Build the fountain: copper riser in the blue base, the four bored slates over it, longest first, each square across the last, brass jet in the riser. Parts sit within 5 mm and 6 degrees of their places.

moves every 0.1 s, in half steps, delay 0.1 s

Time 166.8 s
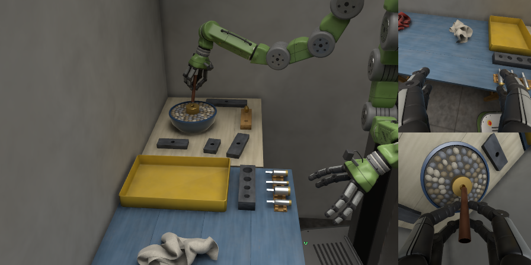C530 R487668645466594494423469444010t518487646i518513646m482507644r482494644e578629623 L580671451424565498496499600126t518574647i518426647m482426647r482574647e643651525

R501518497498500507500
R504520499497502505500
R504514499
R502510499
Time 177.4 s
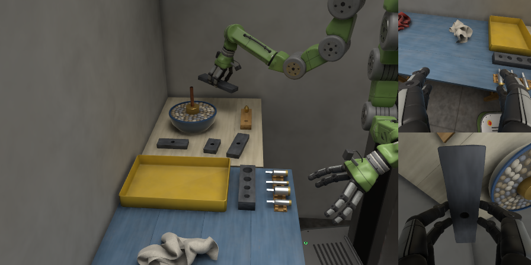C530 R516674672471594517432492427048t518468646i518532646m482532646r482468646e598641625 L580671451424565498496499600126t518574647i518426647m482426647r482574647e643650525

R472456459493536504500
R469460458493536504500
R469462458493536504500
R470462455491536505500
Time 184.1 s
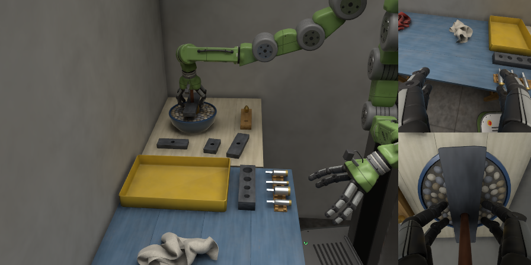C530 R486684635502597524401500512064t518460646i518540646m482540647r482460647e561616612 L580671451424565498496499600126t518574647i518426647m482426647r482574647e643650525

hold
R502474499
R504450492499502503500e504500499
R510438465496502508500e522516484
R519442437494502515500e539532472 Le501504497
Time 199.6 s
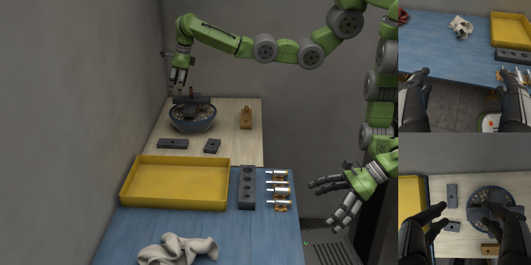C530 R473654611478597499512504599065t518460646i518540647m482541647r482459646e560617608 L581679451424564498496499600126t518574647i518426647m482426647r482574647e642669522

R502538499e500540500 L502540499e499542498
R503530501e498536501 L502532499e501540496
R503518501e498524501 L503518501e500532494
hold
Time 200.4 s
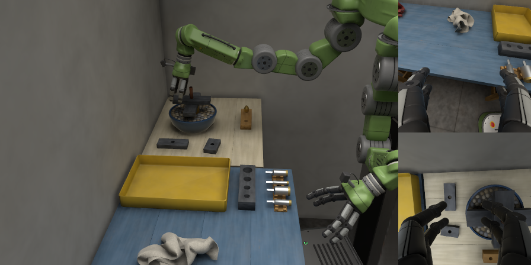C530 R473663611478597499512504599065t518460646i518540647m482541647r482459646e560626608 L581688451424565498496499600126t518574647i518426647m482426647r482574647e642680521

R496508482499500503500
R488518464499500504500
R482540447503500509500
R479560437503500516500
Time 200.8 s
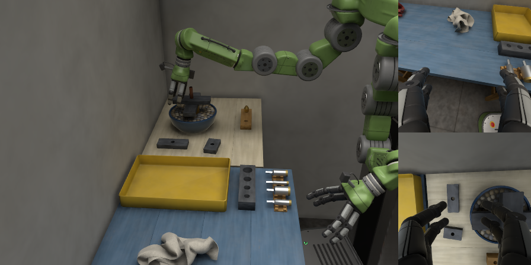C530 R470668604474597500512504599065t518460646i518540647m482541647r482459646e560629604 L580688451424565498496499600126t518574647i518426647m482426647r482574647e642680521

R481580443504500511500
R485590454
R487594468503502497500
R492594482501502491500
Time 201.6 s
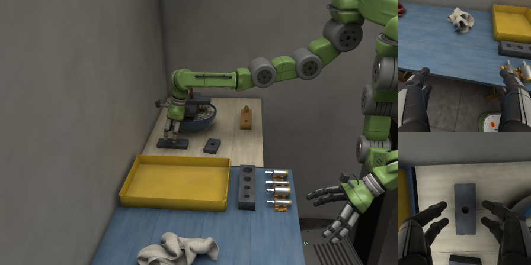C530 R465700592476597503513500599065t518460646i518540647m482541647r482459646e557636597 L580689451424565498496499600126t518574647i518426647m482426647r482574647e642680521

hold
hold
hold
R505518503
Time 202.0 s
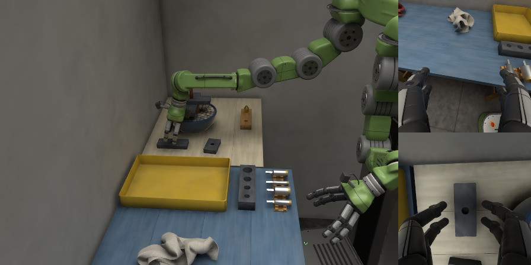C530 R465701592476597503513500599065t518460646i518540647m482541647r482459646e557637597 L581689451424565498496499600126t518574647i518426647m482426647r482574647e642680521

R505536503t500503500i500497500m500497500r500503500
R505538503t500504500i500494500m500494500r500506500
R503530501500500500500t500512498i500482497m500482497r500518497
R503518501t500503500i500496500m500496500r500504500
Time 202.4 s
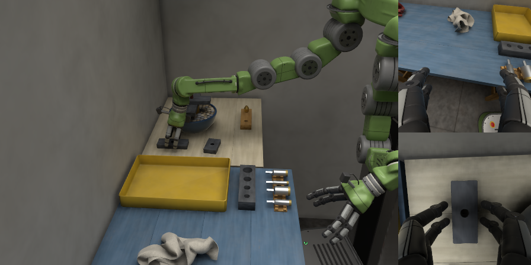C530 R465707593476597503513500599058t518463646i518537647m482537647r482463646e557638597 L580689451424565498496499600126t518574647i518426647m482426647r482574647e642680521

Rt500498500i500504500m500504500r500496500
Rt500496501i500506501m500506501r500495501
Rt500503500i500494500m500495500r500505500
Rt500516497i500477495m500478495r500522495
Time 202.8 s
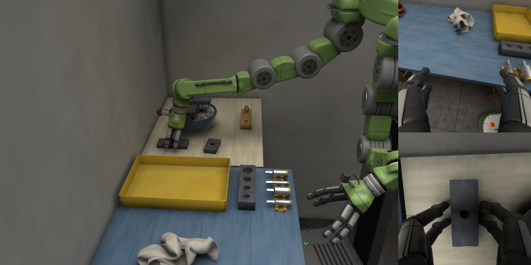C530 R465709593476597503513500599058t518463646i518537647m482535646r482464646e557638597 L581689451424565498496499600126t518574647i518426647m482426647r482574647e642680521

Rt500526493i500463488m500464489r500536489
Rt500526492i500462485m500462486r500538486
hold
Ri500464486m500464487
Rt500524492m500465487r500536487
Ri500465487m500466488r500535488
hold
R504498499t500523493i500466488r500534488
R504478499
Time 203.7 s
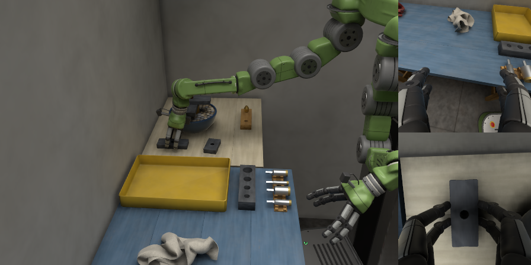C530 R465709593476597503513500599047t518468646i518532646m482531646r482468646e557638597 L580689451424565498496499600126t518574647i518426647m482426647r482574647e642680521

R503452501500498500500e506500500
R501416504501488504500
R506396504502478506500m500467488
R506398506503470508500
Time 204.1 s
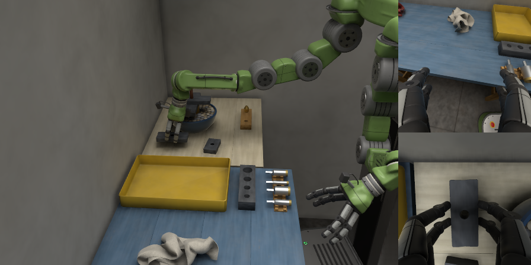C530 R466698593475597502507500600048t518468646i518531646m482531646r482468646e558639598 L580689451424565498496499600126t518574647i518426647m482426647r482574647e642680521

R507412508503464508500i500467488
R505424509503462508500
R504426511504462507500
R506428513506462506500
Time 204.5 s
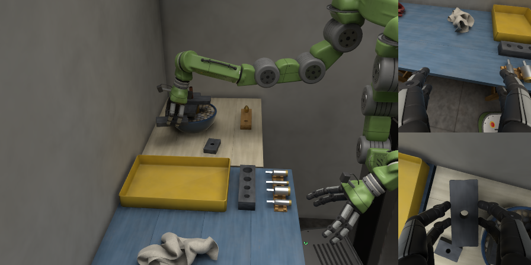C530 R467680594469595497481497598048t518468646i518532646m482531646r482468646e561638600 L580689451424565498496499600126t518574647i518426647m482426647r482574647e642680521

R509426514506462504500
R512426517506462504500
R511426522506462504500
R513430525506462504500e492478520 Le500498500
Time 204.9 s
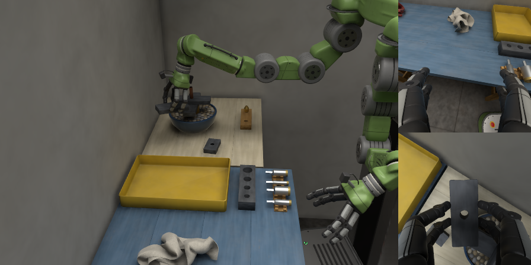C530 R468666598467594492455492589048t518468646i518532646m482531646r482468646e562634603 L580689451424565498496499600126t518574647i518426647m482426647r482574647e642680521

R516432528508462504500
R518438534507462502500
R519438538507462502500
R523444545507460502500
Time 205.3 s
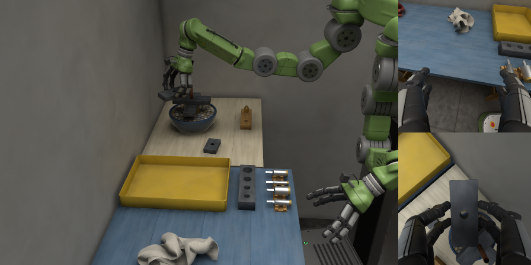C530 R471654604468594488432486572048t518468646i518532646m482531646r482468646e561629607 L580689451424565498496499600126t518574647i518426647m482426647r482574647e642680521

R527454550507460502500
R529464556507462502500
R530474560508462504500
R533486561508462504500
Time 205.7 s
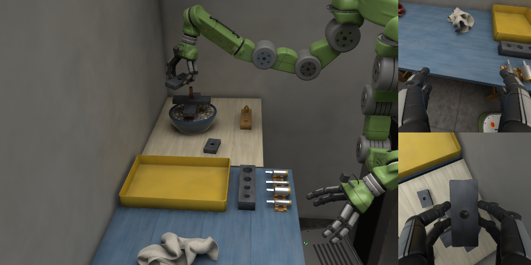C530 R476646615471594484414482548048t518468646i518532646m482531646r482468646e562624614 L580689451424565498496499600126t518574647i518426647m482426647r482574647e642680521

R533498563506462504500
R534516565504464505500
R535528566504466507500
R531540557504474505500e514542531 Le500498500
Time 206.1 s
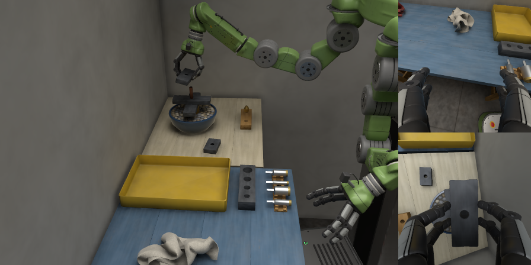C530 R483648629472594480405476522048t518468646i518532646m482531646r482468646e565626622 L580688451424565498496499600126t518574647i518426647m482426647r482574647e642680521

R524542541503486503500
R513530521
R506512506500498500500
hold
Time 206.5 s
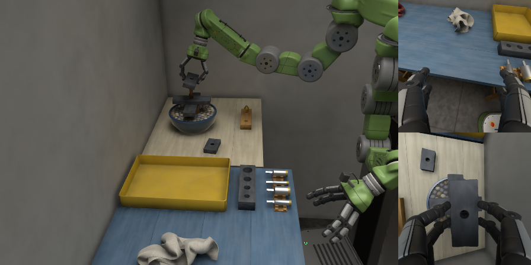C530 R487656637472594479404474512048t518468646i518532646m482531646r482468646e568634627 L580688451424565498496499600126t518574647i518426647m482426647r482574647e642680521

hold
hold
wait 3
R503496497
hold
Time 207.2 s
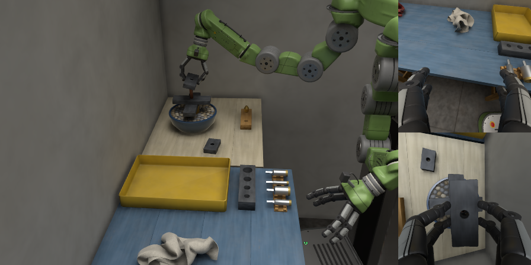C530 R487657637472594478404474512048t518468646i518532646m482531646r482468646e568634627 L580688451424565498496499600126t518574647i518426647m482426647r482574647e642680521

hold
hold
R507504496502502499500
R511512494
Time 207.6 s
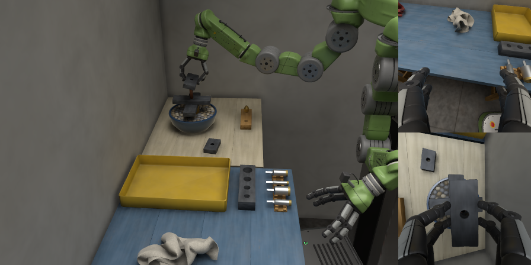C530 R487657636472594479404474512048t518468646i518532646m482531646r482468646e568634627 L580688451424565498496499600126t518574647i518426647m482426647r482574647e642680521

R507512496
R501508497
R499506498
R497504499
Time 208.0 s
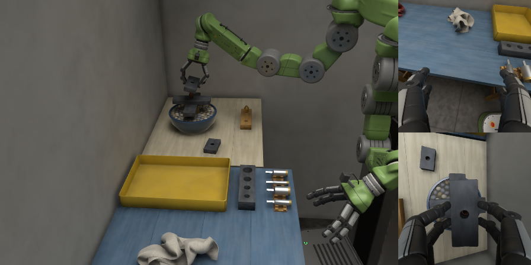C530 R487660636472594479404475513048t518468646i518532646m482531646r482468646e569637626 L580688451424565498496499600126t518574647i518426647m482426647r482574647e642680521

R497502499
R497500499
R498498501499500492500
R498496501498500482500
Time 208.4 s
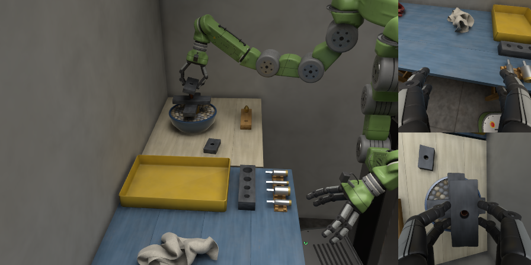C530 R486662636473594479404475513048t518468646i518531646m482531646r482468646e569638626 L580688451424565498496499600126t518574647i518426647m482426647r482574647e642680521

R496496499499500477500
R497498499499500477500
R499498498498502480500
R500500500498500482500
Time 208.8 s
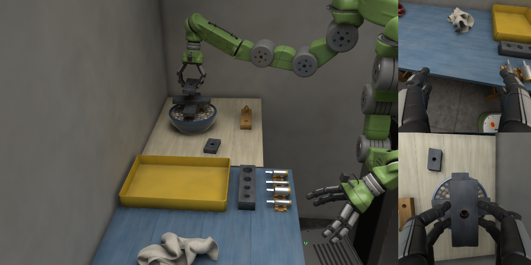C530 R486662636490597477401493513047t518468646i518532646m482531646r482468646e563627627 L580689451424565498496499600126t518574647i518426647m482426647r482574647e642680521

R502498499498500488500
hold
hold
hold
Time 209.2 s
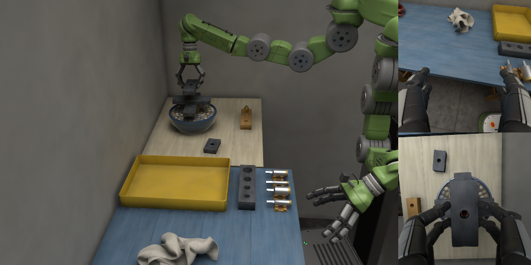C530 R486663636497597476401500513047t518468646i518532646m482531646r482468646e559621628 L580688451424565498496499600126t518574647i518426647m482426647r482574647e642680521

R504508499
R504522499
R506536498
R506540498
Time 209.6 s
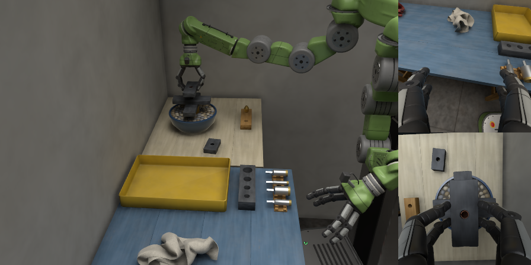C530 R486666636497597476401500513047t518468646i518532646m482531646r482468646e559623628 L580688451424565498496499600126t518574647i518426647m482426647r482574647e642680521

R506532500
R506522498t500517496i500474493m500474493r500526493
R504510499500498500500t500506499i500491499m500491499r500509499
Rt500499500i500501500m500501500r500499500
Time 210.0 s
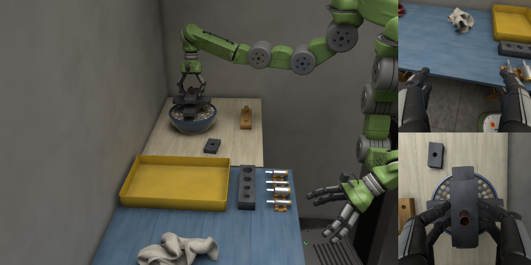C530 R486674636497597476401500513048t518468646i518532646m482532646r482468646e560629627 L580688451424565498496499600126t518574647i518426647m482426647r482574647e642680521

Rt500499500i500501500m500501500r500499500
Rt500498500i500501500m500501500r500499500
Rt500498500i500501500m500501500r500498500
Rt500495500i500506500m500506500r500495500
Rt500495500i500507500m500508500r500493500
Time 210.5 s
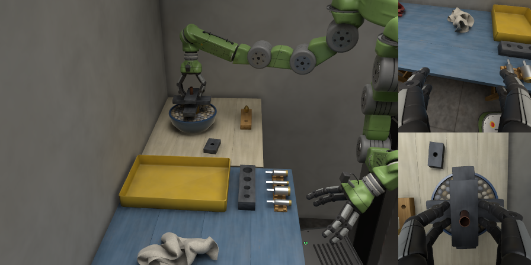C530 R486674636497597476401500512054t518464646i518534647m482534646r482465646e560629627 L580689451424565498496499600126t518574647i518426647m482426647r482574647e642680521

Ri500505500m500508500r500495500
Rm500506500
Rm500504500
hold
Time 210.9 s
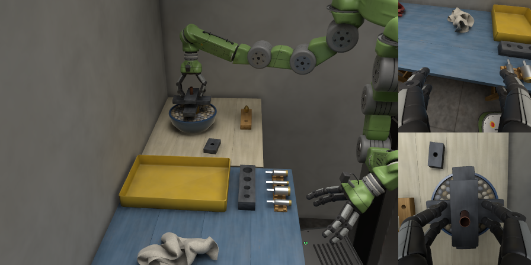C530 R486674636497597476401500512064t518460646i518540647m482542646r482459646e560629627 L580688451424565498496499600126t518574647i518426647m482426647r482574647e642680521

hold
R504476499m500500501
R506452492
R518442465499502503500m500498500
R532446431495504504500m500497500
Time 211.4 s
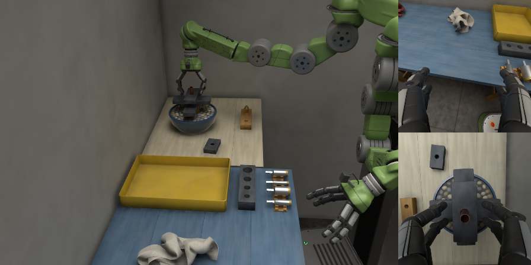C530 R487667635497597476401500513064t518460646i518540647m482543647r482459646e561625626 L580688451424565498496499600126t518574647i518426647m482426647r482574647e642680521

R541464408491506505500
R545484399489506506500
R546506396489506504500e556522454
R545524399490506501500e556526454 Le500500500
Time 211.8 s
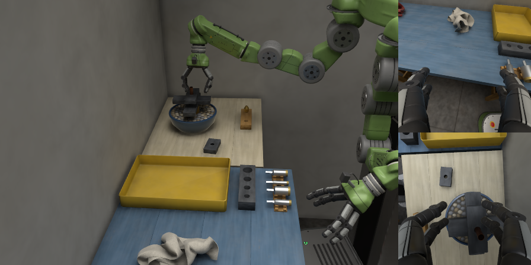C530 R494661618491596472402496517064t518460646i518540647m482541647r482459646e570627619 L581689451424565498496499600126t518574647i518426647m482426647r482574647e642680521

R543542406496506499500e551540456
R538558412499506496500e541552459 Le499506496
R531572422503506495500
R525586437506506494500
